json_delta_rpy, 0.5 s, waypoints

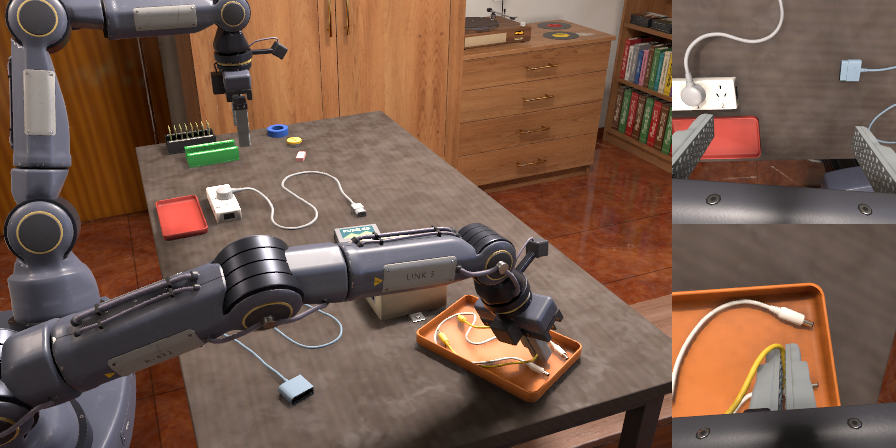R 802 -149 24, 49 3 -87, 49 -84 24, 2. L 418 368 241, 0 0 -100, 0 -100 0, 110. Camera 353 -879 689, 17 86 -47, 98 -21 -4

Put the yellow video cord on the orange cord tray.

{"right": {"position": {"x": -0.6, "y": 0.4, "z": 0.1}, "rotation": {"roll": -0.3, "pitch": 0.0, "yaw": -0.1}, "grip": 0.18}, "left": {"position": {"x": 0.0, "y": 0.8, "z": -0.3}}}
